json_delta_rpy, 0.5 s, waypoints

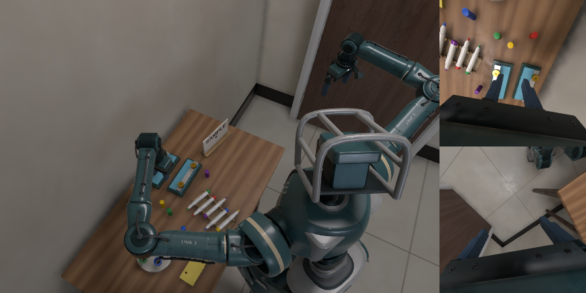R 367 -445 245, 0 0 -100, 0 100 0, 110. L 487 311 149, 0 0 -100, 89 45 0, 39. Base. Camera -98 441 1158, 46 -31 -83, -58 -81 -2

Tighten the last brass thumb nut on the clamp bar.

{"done": true}
